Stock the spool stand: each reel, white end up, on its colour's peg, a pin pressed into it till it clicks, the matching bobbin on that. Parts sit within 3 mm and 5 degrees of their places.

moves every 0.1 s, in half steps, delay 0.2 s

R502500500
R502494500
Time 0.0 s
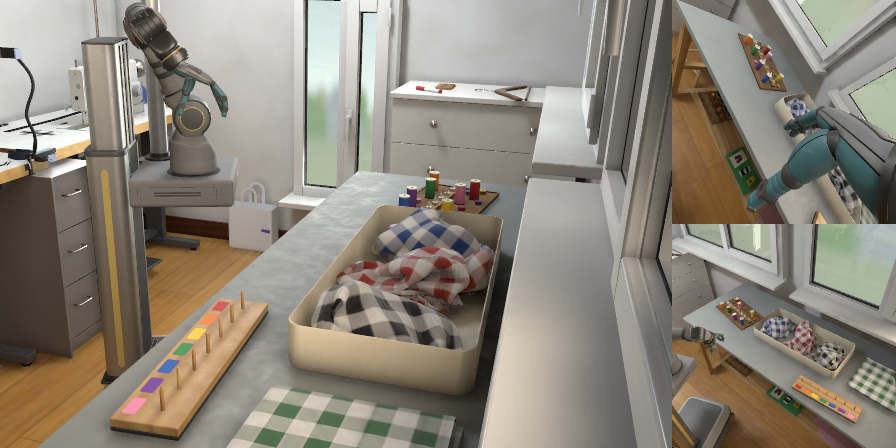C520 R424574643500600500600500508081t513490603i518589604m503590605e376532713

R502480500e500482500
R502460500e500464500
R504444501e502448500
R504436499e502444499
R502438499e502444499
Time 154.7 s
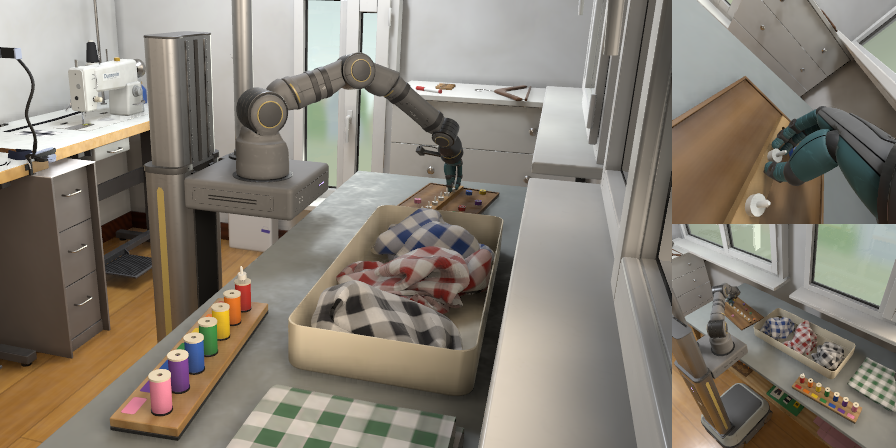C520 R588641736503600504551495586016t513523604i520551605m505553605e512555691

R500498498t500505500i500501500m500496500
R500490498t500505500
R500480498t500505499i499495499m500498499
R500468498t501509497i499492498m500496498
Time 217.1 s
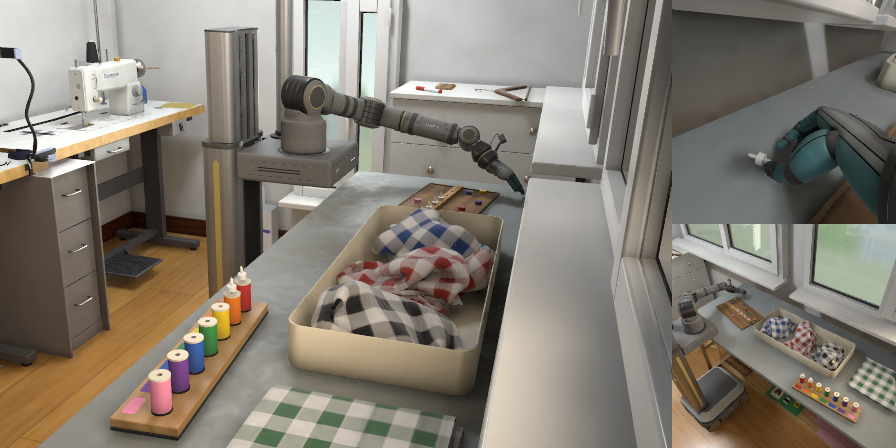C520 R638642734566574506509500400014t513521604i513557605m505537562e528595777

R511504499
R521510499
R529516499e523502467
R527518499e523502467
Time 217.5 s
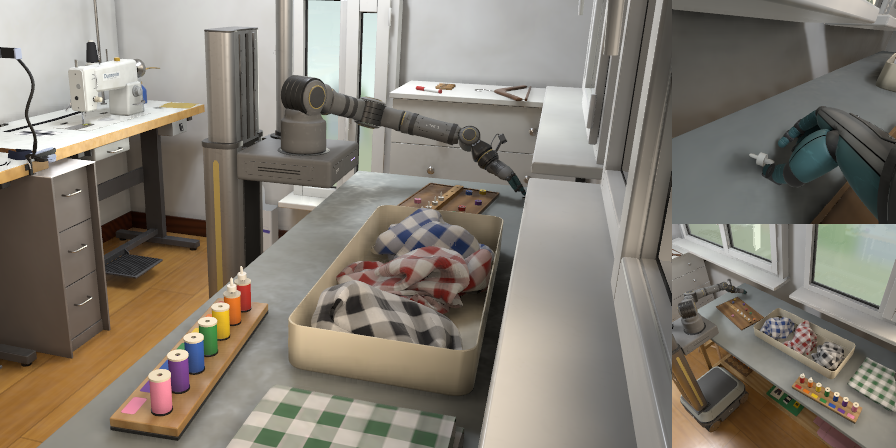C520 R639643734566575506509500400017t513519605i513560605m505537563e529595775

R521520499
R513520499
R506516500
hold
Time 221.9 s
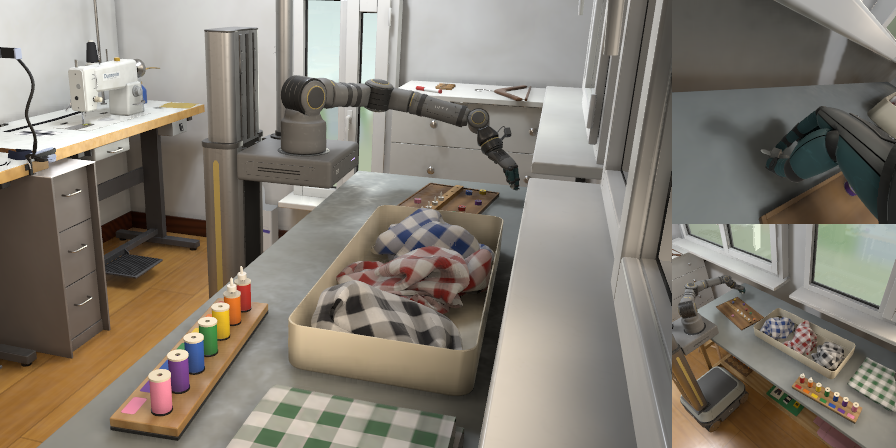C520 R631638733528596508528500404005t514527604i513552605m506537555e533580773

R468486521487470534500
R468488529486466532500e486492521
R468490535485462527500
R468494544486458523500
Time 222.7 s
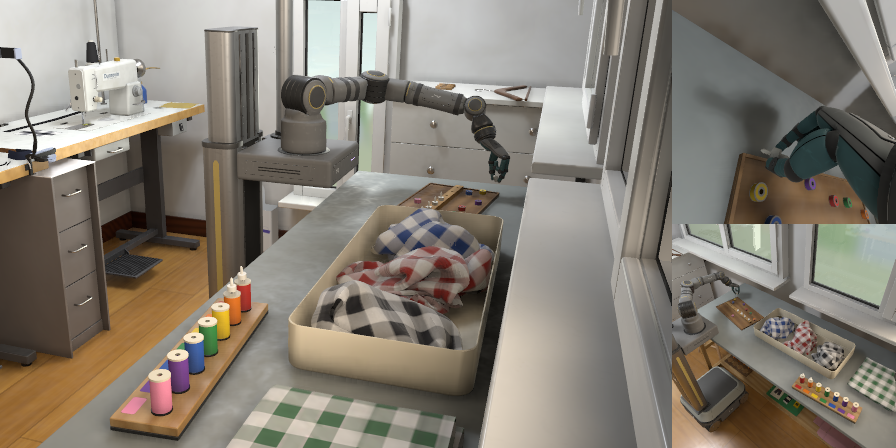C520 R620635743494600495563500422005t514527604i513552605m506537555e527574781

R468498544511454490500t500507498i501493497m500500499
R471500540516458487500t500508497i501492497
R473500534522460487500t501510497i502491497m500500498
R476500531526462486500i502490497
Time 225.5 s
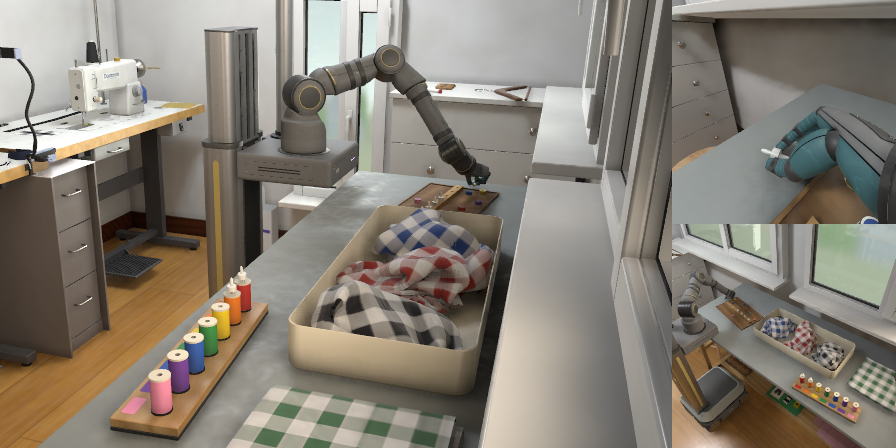C520 R612645764499574567600500502005t513527604i513551605m506537555e538556755

R532508496
R521512497500504500500
R511512499
hold
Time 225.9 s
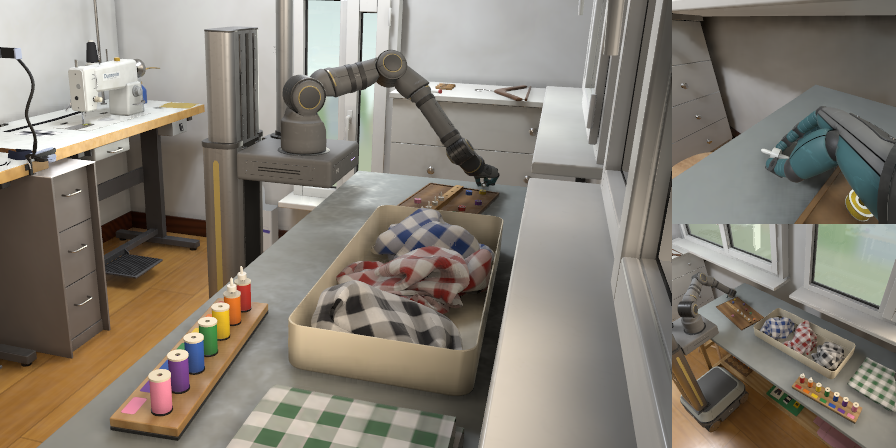C520 R618647763501574567600500498005t513527604i513551605m506537555e540560753

hold
Rt501506499
Rt500505499
Rt501506498i501495498
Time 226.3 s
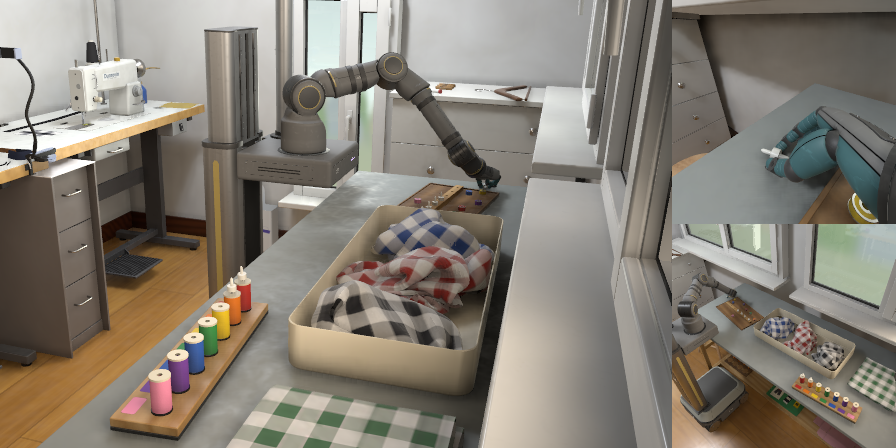C520 R619647763502574567600500498005t514527604i513551605m506537555e540561753

Rt500503499i500497499
Rt500499500i500500501
Ri500501500
Rt500498500i500502500
Rt500498500i500503500
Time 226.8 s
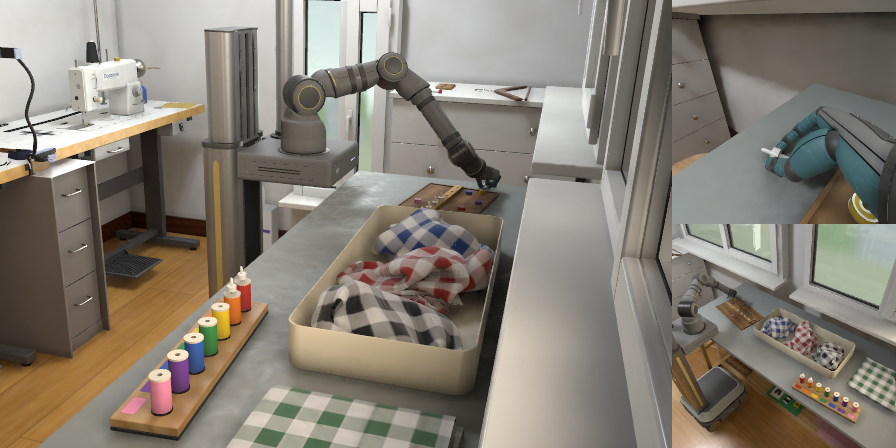C520 R619647763502574567600500498006t514526604i513551605m506537555e540561753

Rt500497500i500504500
Rt499493500i499507500m500500502
Rt498493500i499508500m500501503
Rt498493500i499508501m500500505
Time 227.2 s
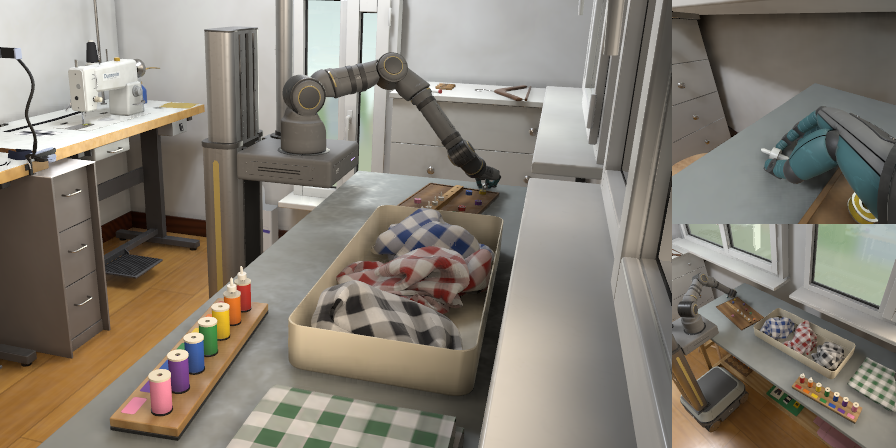C520 R619648763502574567600500498009t514524604i513554605m506537555e540561753

Rt498495500i499506501
Ri500505501m499499504
Rt498498500
Rt499502500i500499500
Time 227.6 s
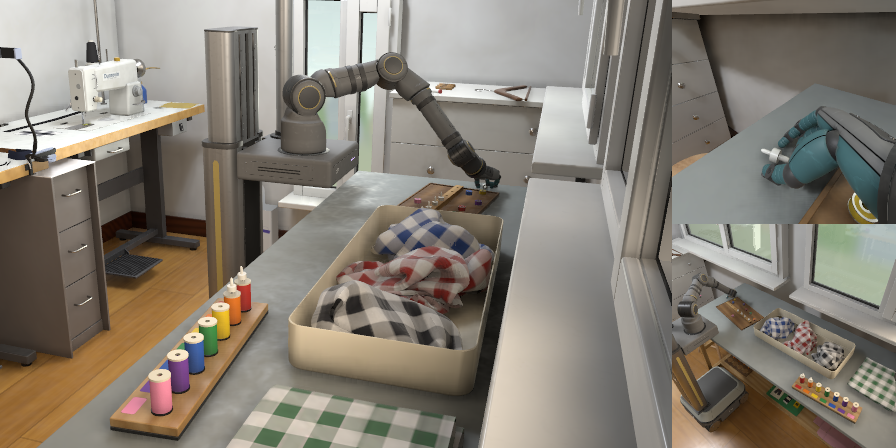C520 R619647763502574567600500498019t513517604i513561605m506537561e540561753

Rt500508499i500492499m500500499
R500500500492500500500t500513498i501487497m500500497
R500498502477502500500t500513497i501487497e486486532
R501496504465502501500t500508498i501493498m500500497
R500494506456500501500t499492502i499508502m500500502
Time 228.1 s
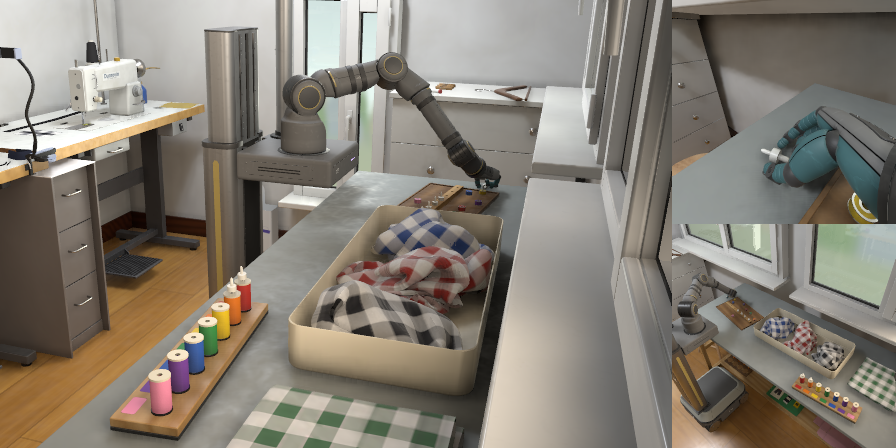C520 R619648763502575566600500498007t514525603i514553604m505536560e540560755

R501494504454500501500t499490502i499510502m500500502
R499496504454500501500t499489502i499510502
R499496504454500501500t498491501i499505501m500500502
R499498506454500503500
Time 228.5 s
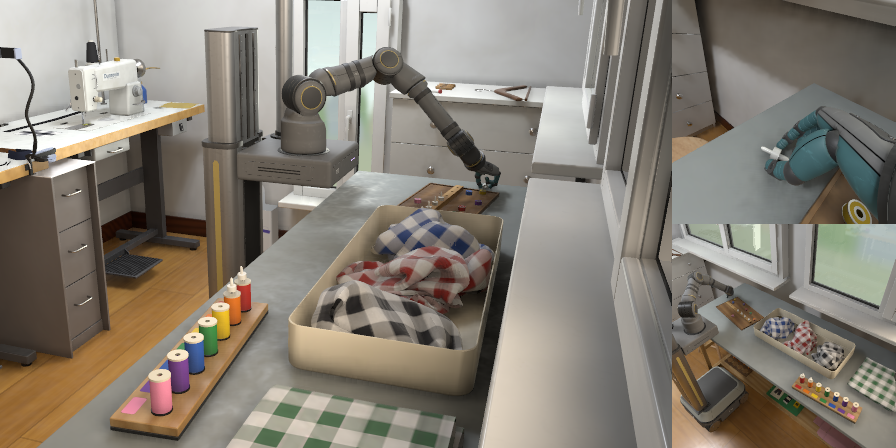C520 R619647764501587549600500497011t514523604i513557605m505536561e537557761

R500498506454500503500i499501500
R500500506454500501500
R501500504454500501500t499501500i499499500e472518553
R501500504454500501500t500503500
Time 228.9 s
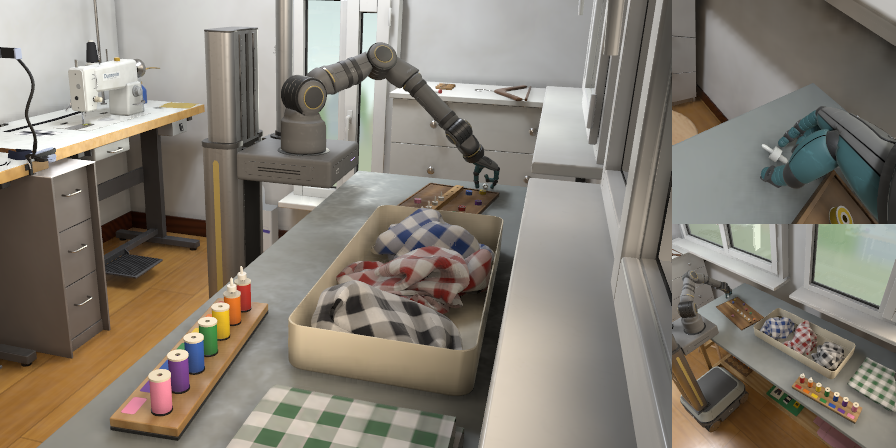C520 R619647764500598522600501497021t512515605i513561606m505536562e532555769

R501500504452500500500t500504499i500499499
R500502506454500501500t501504499i500499499
R500502506454500501500i500499499
R500502506454500501500i500499500
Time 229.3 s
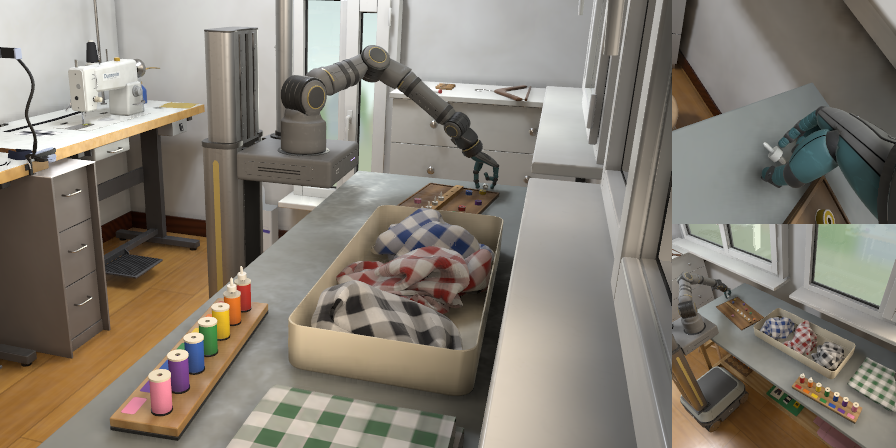C520 R619647764500600496600500497018t512518605i512560605m505536562e526561779

R500502506454500501500
R500502506452500500500
R499502504461500500500
hold
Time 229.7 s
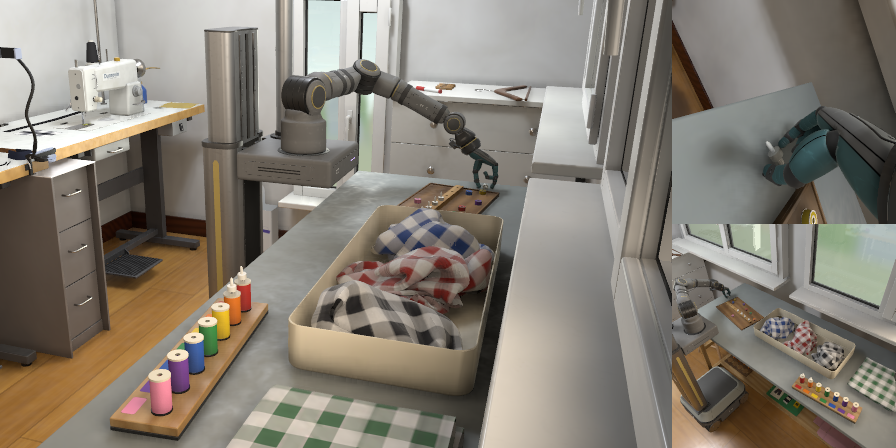C520 R619647764499596471600500497016t513519604i512560605m505536562e521574787

hold
hold
R500500498
Rt500500501
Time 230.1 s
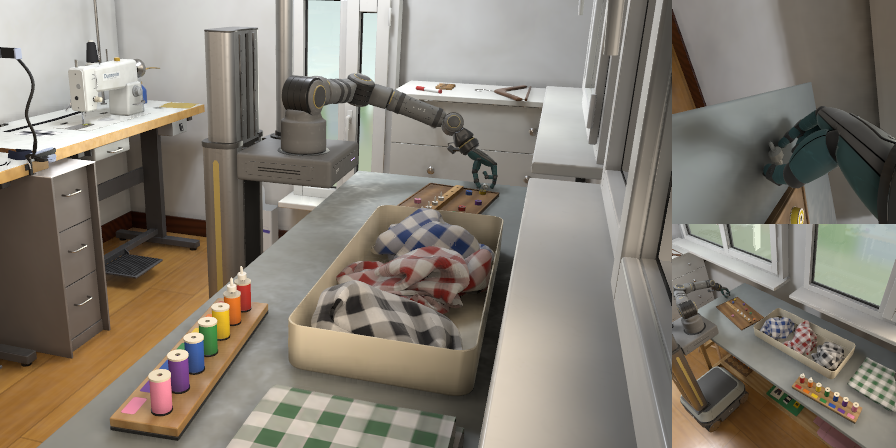C520 R619647765499591458600500497016t513520604i512560605m505536562e519580788

hold
R500500500
R500500502
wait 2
Rt501499500
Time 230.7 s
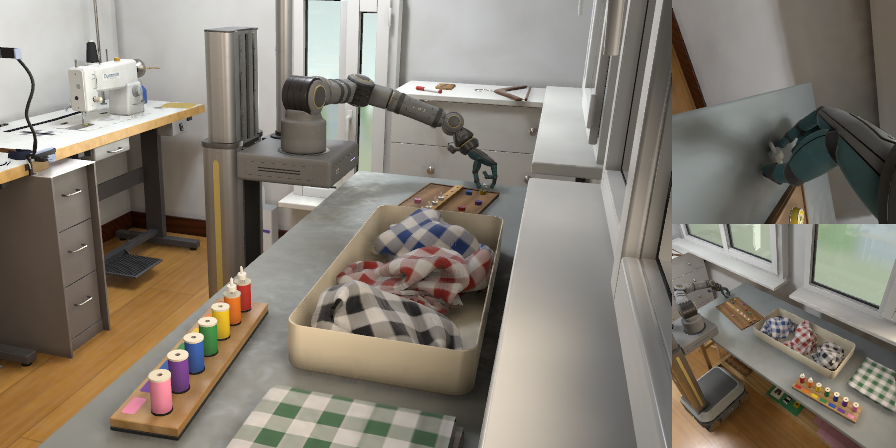C520 R619647765499591458600500497016t512520605i512560605m505536562e519580788

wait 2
Rt501506500i500496500
R500500498
Ri500495500
Rt501506499i500495500
Rt501506499
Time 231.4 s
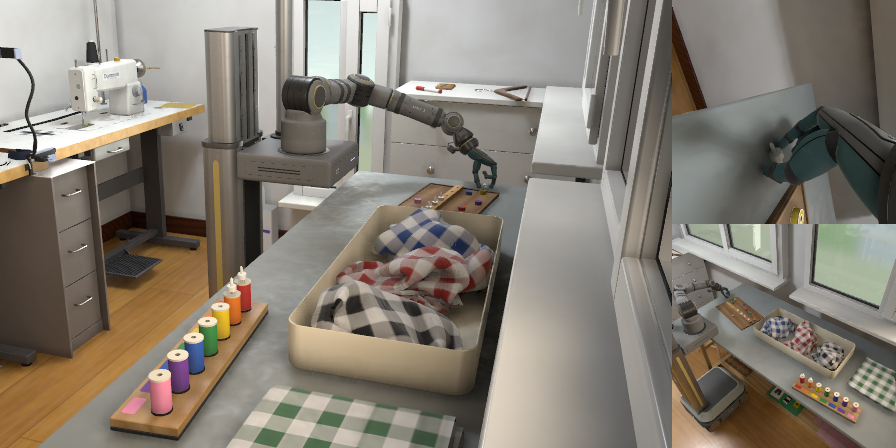C520 R619647765499591458600500497011t512523605i513557605m505536562e519580789

Rt501506500i501495500
Ri501495500
Rt501502499i501496499
Rt501507497i501491497m500500498
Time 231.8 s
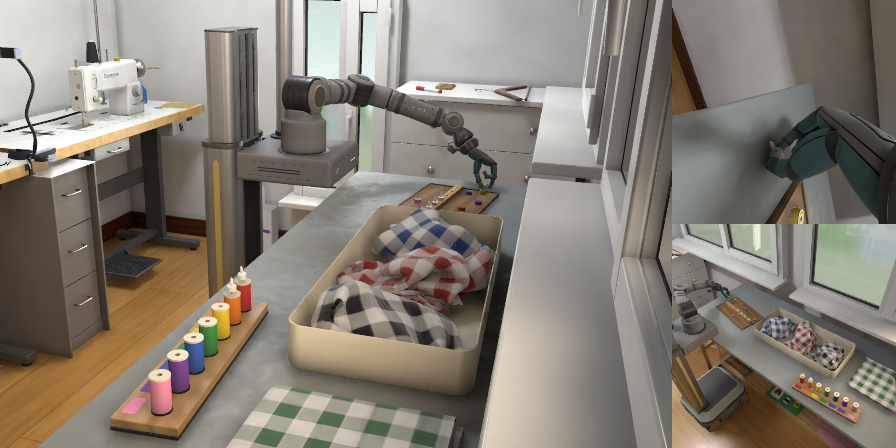C520 R619647765499591458600500497005t512528605i513553606m505536562e519580788

Rt501512495i502487495m500500497
R500494498t501511496i501490496
R500482498t501506498i501495498m500500497
R500464498502502500500t501504499i501496499m500500497
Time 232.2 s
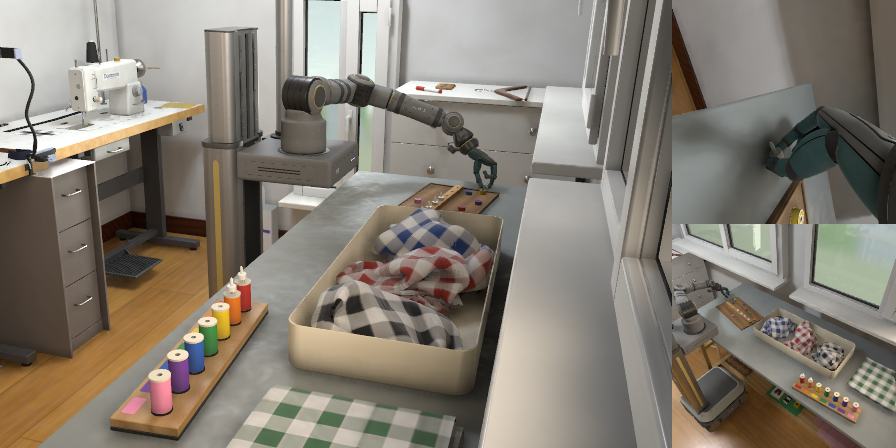C520 R619647765499591458600500497003t513528604i513551605m505536560e519580788

R500444498504502499500
R499424496510506500500m500500497e498452501
R499404496519508499500e494436500
R495390488523512500500
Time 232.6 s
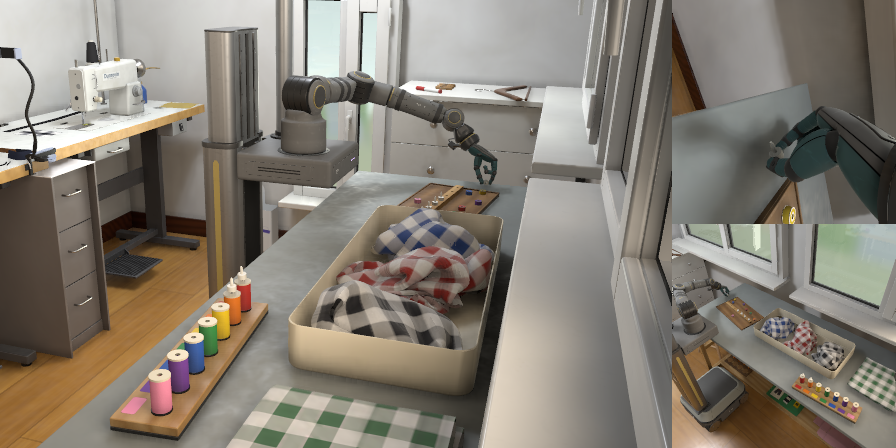C520 R619641765499591459600500496004t513528604i513552605m505537557e518575789

R491384477525512498500
R483388463527512499500
R475396444528512497500
R467412428528512497500m500501499
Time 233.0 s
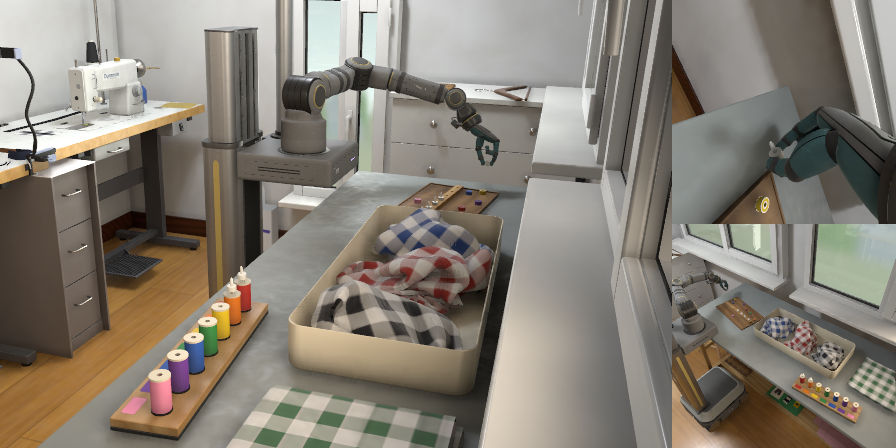C520 R618624764497596471600500491004t513528604i513552605m505537555e517561788

R458430413526514496500t500506498i500494498e482412467
R452450403526514496500t501508498i501493498m500501498e485418459
R448468396526514496500t501509497i501491497e487422451
R445482389526512496500t501510497i502490497e492422440
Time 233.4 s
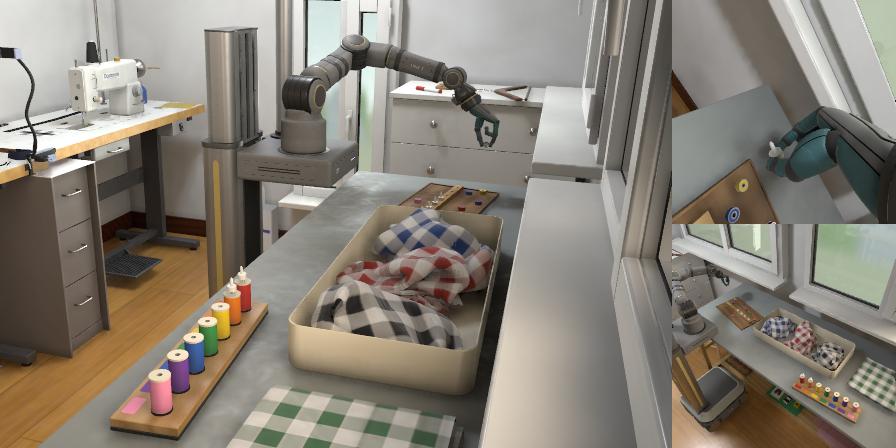C520 R613610753498599486599500484004t513528604i513552605m505537555e514546782

R443492389526512494500t501511496i502489496e495426431
R443498389526512494500t501512496i502488496e496432425
R443500389526512494500m500500499e500440419
R443500389526512494500e502448418
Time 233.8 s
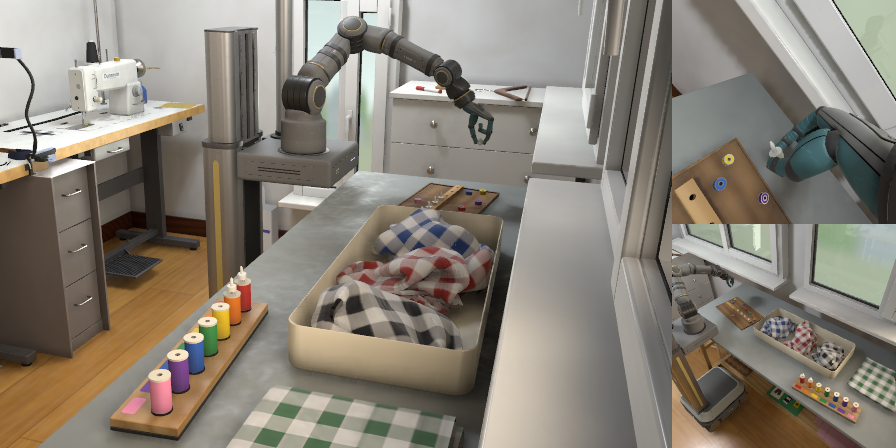C520 R604607736501600501597500477004t513528604i514551605m505538553e513533772

R443500389527512492500e503458420
R443500389525514492500e506468425
R443500389525514492500e512478429
R446500394525512492500e515488434
